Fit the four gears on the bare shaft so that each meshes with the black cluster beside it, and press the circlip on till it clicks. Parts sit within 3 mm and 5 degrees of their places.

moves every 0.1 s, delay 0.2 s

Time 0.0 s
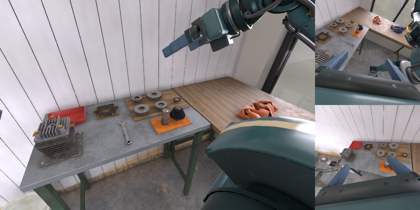C533 R515522350436555554566504575110e608534300 L429544296570553547559494419110e383563214 E455533

hold
E510503
E536509
E570518
E599526
E613530
E607528
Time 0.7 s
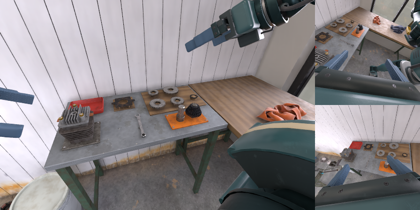C537 R542520344450555567581504558110e622533274 L446542311579553530539494408110e383562241 E469537

E581521
hold
hold
hold
hold
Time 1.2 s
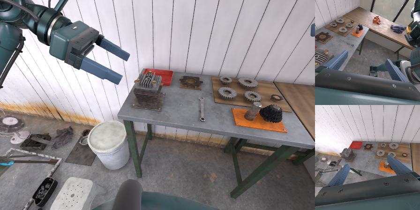C543 R584518319480555581598504521110e630531223 L483540326584553496500494400110e397560286 E492543

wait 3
B501499499
B503496496
B507492491
B511487486
B515482481
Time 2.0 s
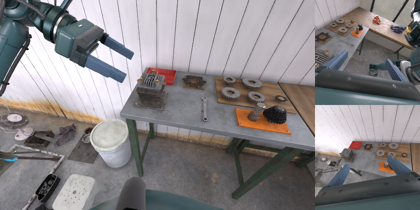C543 R585518318481555581598504521110e631531222 L484540326585553496499494400110e399560288 E492543

B518478477
B521474473
B523471469
B525468465
B527465463
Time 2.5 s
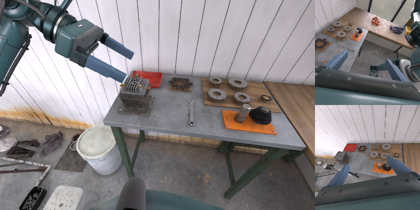C543 R585518318481555581598504521110e630531222 L484540326584553496499494400110e398560287 E492543

B530462460
B531461459
B531461458
B531461459
B531461459
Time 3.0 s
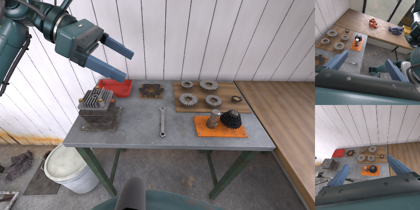C543 R585518318481555581598504521110e630531222 L484540326584553496499494400110e398560287 E492543

B530461459
B529463460
B527465463
B525468466
B524471469
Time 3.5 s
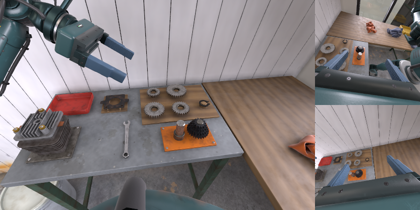C543 R585518318481555581598504521110e631531222 L484540326584553496499494400110e400560290 E492543

B521474473
B518479477
B514483481
B510487486
B507491491
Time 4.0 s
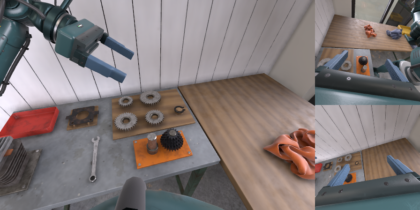C543 R585518318481555581598504521110e631531222 L484540326584553496499494400110e399560288 E492543

hold
hold
hold
hold
hold
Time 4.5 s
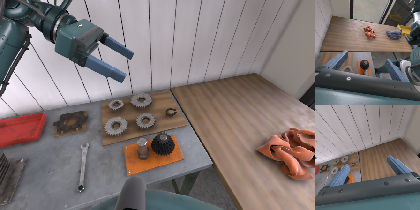C543 R585518318481555581598504521110e630531222 L484540326584553496499494400110e398560287 E492543

hold
hold
L500501501
L501506506497496502500
L503517516493490505500
L503531528489483508500
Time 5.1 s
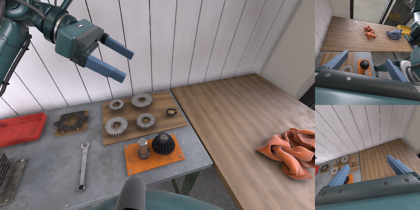C543 R585518318481555581598504521110e630531222 L484541327584554497501492400110e398560287 E492543

L501544539487476511500
L497556546485469513500e501496502
L490565549486464515500e501493503
L480572551488461516500e502495503
L470574550491460516500e503496503
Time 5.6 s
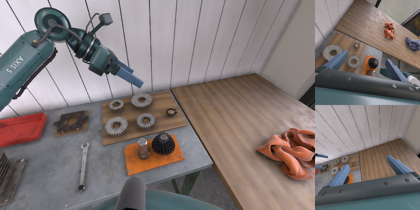C543 R585518318481555581598504521110e630531222 L482569351564574520555474421110e399558289 E492543

L462569546496462516500e503496503
L457560539501465515500e502495503
L456551533504470514500e501495502
L459538527505476511500e501497501
L467528520506482508500e501498501
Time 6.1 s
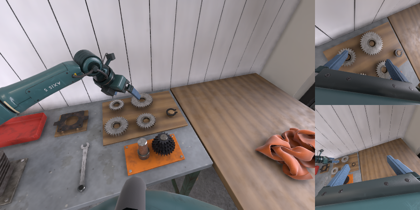C543 R585518318481555581598504521110e630531222 L464600371525586543594490466110e401556290 E492543

L477518512505488506500e500499500
L487508506503494503500e500498501
hold
hold
hold
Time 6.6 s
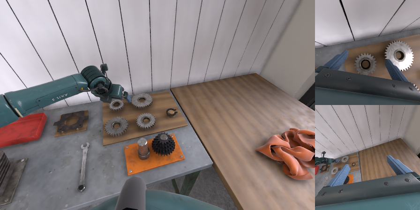C543 R585518318481555581598504521110e630531222 L454608377509585552599500485110e401555291 E492543

L499506494500499501477
L498511489500498501500
L498516491
L499516497500499500500
L500514499
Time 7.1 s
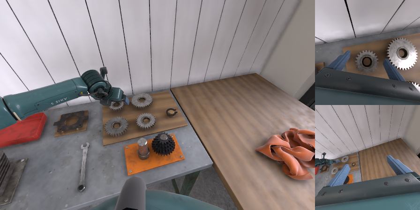C543 R585518318481555581598504521110e630531222 L453612374507585553599500486089e400557289 E492543

L500508500
hold
hold
L501500500500500500468
hold
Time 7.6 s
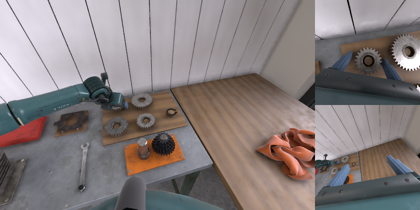C543 R585518318481555581598504521110e630531222 L453616374506585552599501487087e400559289 E492543

hold
hold
hold
hold
L499498500
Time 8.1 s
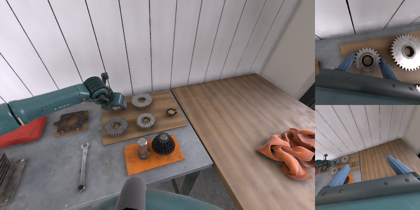C543 R585518318481555581598504521110e630531222 L453616374506585553599501487070e400559289 E492543

L499489500
L501476499500501500500
L504461496500505500500
L508453490500510500500
L514458478500515500500
L521468467500518500500
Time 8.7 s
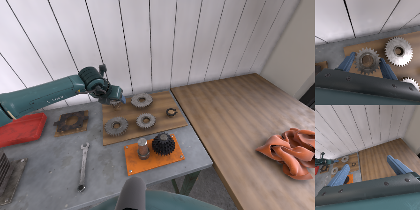C543 R585518318481555581598504521110e630531222 L454602372510585552598501480070e397553288 E492543

L525482461500518500500
L526492460500518500500
L526498460500519499500e491499492
L526499460500519499500e492498493
L525499460500519500500
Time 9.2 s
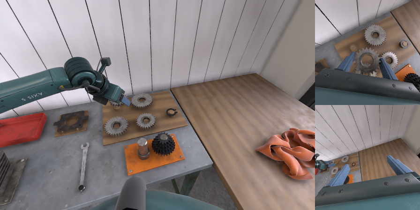C543 R585518318481555581598504521110e630531222 L468593350528585545584501446070e391549284 E492543

L526500458499519500500
L526500457499519500500
L527500455500518500500
L527502455500516500500
L525504457499514499500
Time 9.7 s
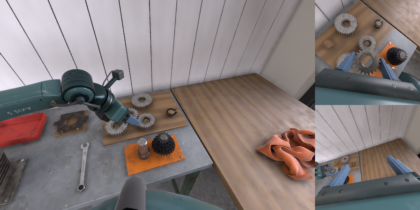C543 R585518318481555581598504521110e630531222 L480593330540585535564501423070e389550282 E492543

L519505469499510499500e504503503
L512505479500505500500e503501503
L507504489500502500500e502502502
L504502494e501502501
Le501499501
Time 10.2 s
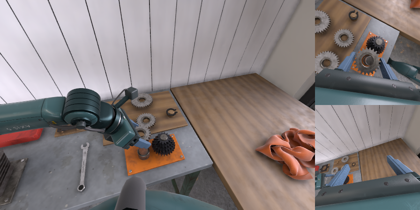C543 R585518318481555581598504521110e630531222 L489596315545585528552501414070e391552283 E492543

hold
hold
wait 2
L501502499500498500500
L502505498500497500500
L502508498500498500500
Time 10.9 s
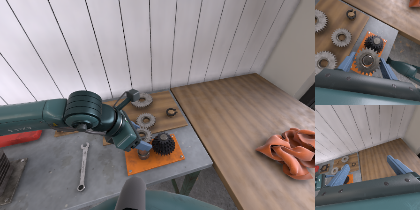C543 R585518318481555581598504521110e630531222 L489596314545585528552500415070e391552284 E492543

L501510499501498500500
L500512499
L500512499
L500511500
L500512500
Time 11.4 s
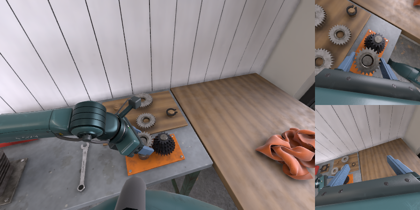C543 R585518318481555581598504521110e630531222 L490602314544585530555501416070e392556283 E492543

L500512499
L500512499
L500512499
L500511500
L500511500
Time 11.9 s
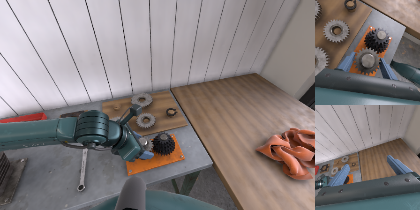C543 R585518318481555581598504521110e630531222 L490609314544585530555501416070e392560282 E492543

L500510500
L500508499
L500506499
hold
hold
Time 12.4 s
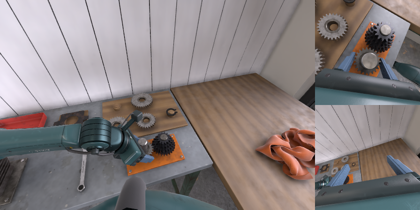C543 R585518318481555581598504521110e630531222 L490614314544585530555501416070e392562282 E492543

L500501500499500500517
hold
hold
hold
L500498500
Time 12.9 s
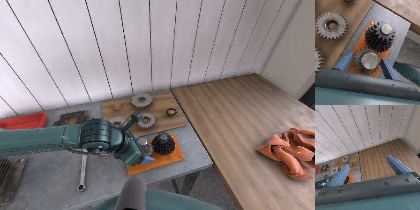C543 R585518318481555581598504521110e630531222 L490614314544585529555500416087e392562282 E492543

L500485500
L500469501e498481505
L499457504500496500500e500474508
L499453511500492500512
L499466527499488501500
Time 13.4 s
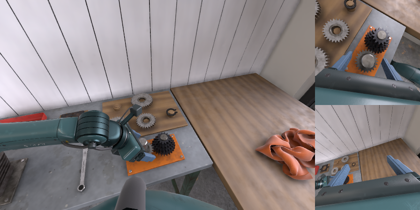C543 R585518318481555581598504521110e630531222 L490603315543585530557500418087e392556284 E492543

L499484543498484501500
L499501550498482501500
L498511551499481501500
L498522545500483501500e520506512
L498529539500485500500
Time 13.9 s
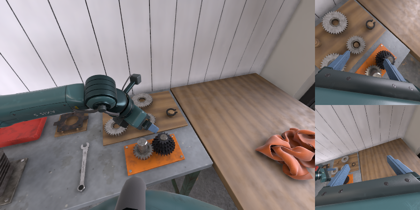C543 R585518318481555581598504521110e630531222 L489596335532586539577499437099e400552291 E492543

L499525528500490500500
L499519518500494500500
L499511510
L500506505
L500503502
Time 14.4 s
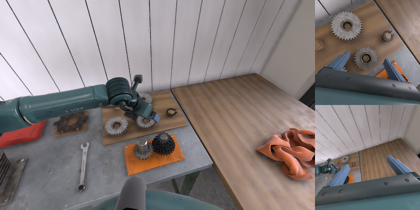C543 R585518318481555581598504521110e630531222 L489606349525587543587499450099e407556294 E492543

hold
hold
hold
hold
L501508499500499501500
L502516499500498501500
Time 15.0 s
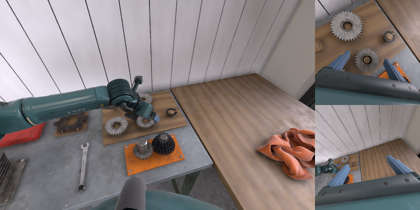C543 R585518318481555581598504521110e630531222 L489607349525587543587499450099e407557294 E492543

L501520499
L500517500
L500513500
L500508499
L500504500
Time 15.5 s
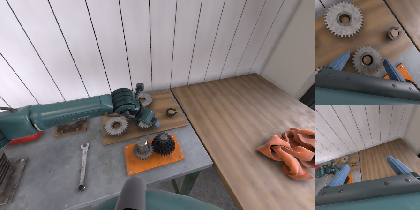C543 R585518318481555581598504521110e630531222 L489616349524587544588500452099e409561293 E492543

L500501500
hold
L500500499500500500468
L500500500
L500500500
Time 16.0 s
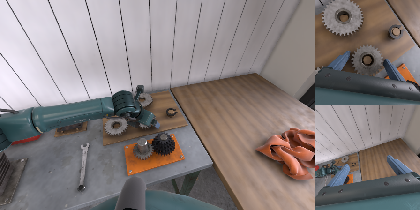C543 R585518318481555581598504521110e630531222 L489616349524587544588500452095e409562293 E492543

hold
hold
hold
L500498500
L500489500
L500476500500501500500
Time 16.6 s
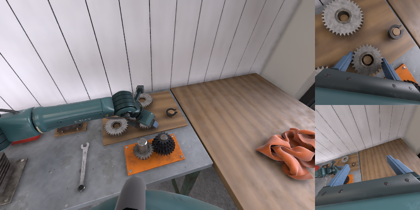C543 R585518318481555581598504521110e630531222 L489616349524587543588500452082e409562293 E492543

L501462497501504500500
L500455491500507500500
L500457479500509500500
L501465466500510500500
L500480456500511500500e482489491
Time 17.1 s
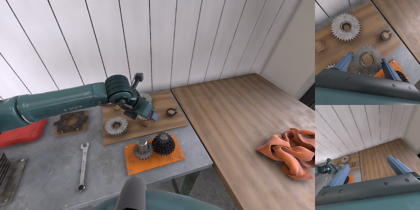C543 R585518318481555581598504521110e630531222 L489598344528587541583500444082e405553293 E492543

L500491451500511500500e481494489
L500501451500510499500e483500488
L501505455500508499500
L500506467499505500500
L500506479499503500500
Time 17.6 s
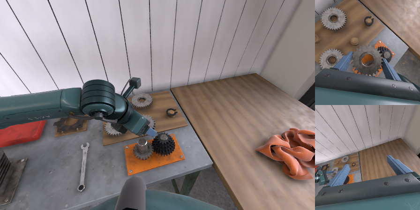C543 R585518318481555581598504521110e630531222 L489595320535586536572500430082e396551288 E492543

L500504489
L500502494
L500500497
hold
hold
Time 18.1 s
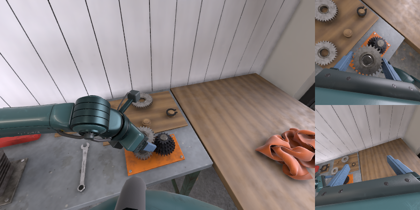C543 R585518318481555581598504521110e630531222 L489597314536587534570500428082e395553287 E492543

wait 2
L500502499
L500506499
L500510499
L499511500
L499512500
L500513500
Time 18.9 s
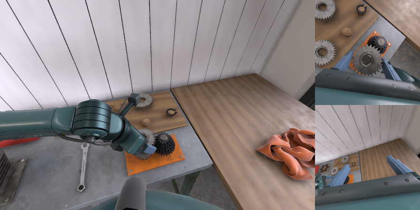C543 R585518318481555581598504521110e630531222 L489600314536587534570500428082e395555286 E492543

L500514499
L500513499
L500512499
L500511500
L500509500
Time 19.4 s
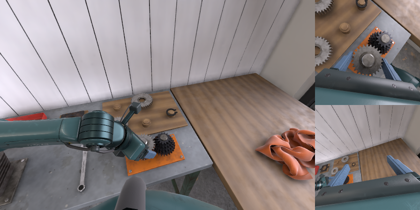C543 R585518318481555581598504521110e630531222 L489608314536587535570500428082e395560285 E492543

L500507500
hold
L500500499
Le500497501
hold
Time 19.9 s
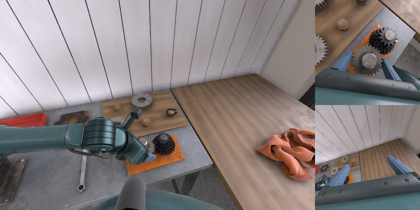C543 R585518318481555581598504521110e630531222 L489611314536587535570500428082e395562284 E492543

hold
L500501500500500500517
hold
hold
hold
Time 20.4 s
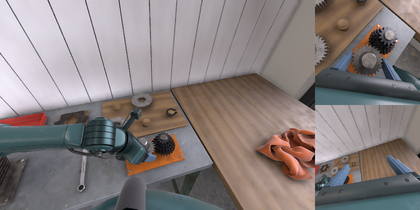C543 R585518318481555581598504521110e630531222 L489611314536587535570500428088e395561285 E492543

L500497500
L500483500
L498468502
L492460508500496500500
L484460516500491500511
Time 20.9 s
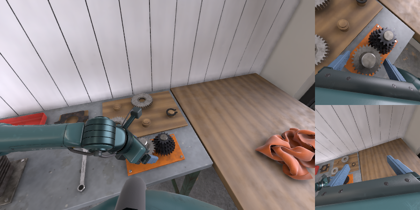C543 R585518318481555581598504521110e630531222 L489605314536587535570500428099e395558285 E492543

L474475525499486501500e488482495
L465493534499483501500e487489491
L463507536499481501500
L463515535499481500500
L465522533500482500500
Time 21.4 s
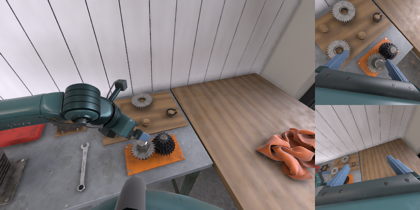C543 R585518318481555581598504521110e630531222 L477594326527587541584500445110e389550283 E492543

L468526530500483501500
L476523522500488501500
L484516515500493501500
L490509508
L495505504
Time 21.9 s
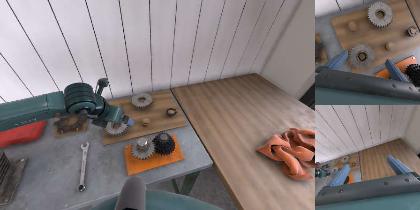C543 R585518318481555581598504521110e630531222 L461605342514588546596500471110e388555280 E492543

L498502502
hold
hold
hold
hold
L502508499500500499500
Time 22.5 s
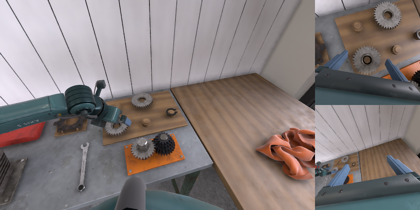C543 R585518318481555581598504521110e630531222 L459607343513588546596500472110e387555279 E492543

L503517499500499499500
L502520499
L500517499e502505500
L500513499
L500508500
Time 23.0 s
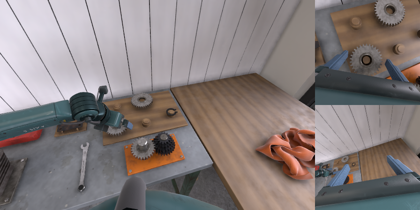C543 R585518318481555581598504521110e630531222 L460614342513588546596500473110e388559279 E492543

L500504500
hold
hold
L500500500500500500469
hold
hold
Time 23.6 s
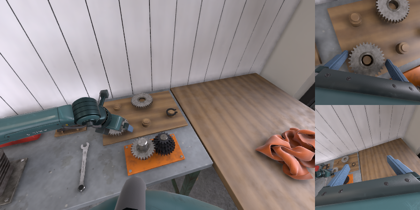C543 R585518318481555581598504521110e630531222 L460616342513588546596500473109e388559279 E492543

hold
hold
hold
L500494500
L500484500
L502470500500504500500
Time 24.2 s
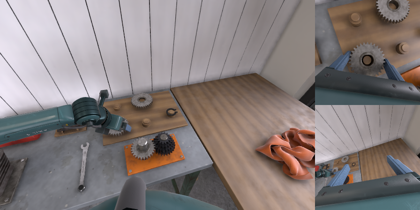C543 R585518318481555581598504521110e630531222 L460616342513588546596500473094e388559279 E492543

L505458496500509500500
L511456490501513500500
L518461483501515500500
L525473477500517500500
L528484473500517500500e504492505
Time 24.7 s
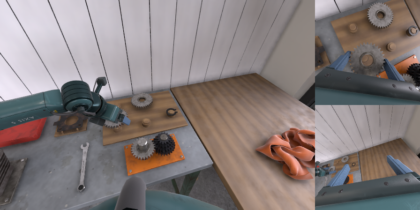C543 R585518318481555581598504521110e630531222 L463599339520588544591500459094e386551279 E492543

L532492470500517500500e506496507
L533496469500517500500e508497509
L533500468500516500500
L531503469500514499500
L525505474500511499500
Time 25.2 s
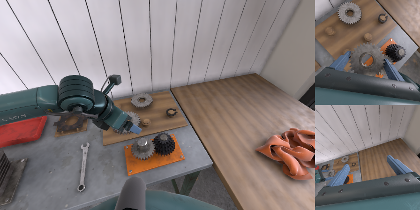C543 R585518318481555581598504521110e630531222 L481594322533588535573500431094e390549283 E492543

L517505482500507500500
L510503490
L505502495
L503500497
hold
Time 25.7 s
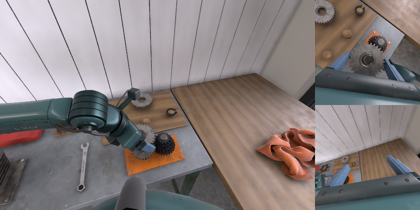C543 R585518318481555581598504521110e630531222 L489596314536588531565500424094e395552287 E492543

hold
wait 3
L500502500
L500506500
L500510499
L499511499
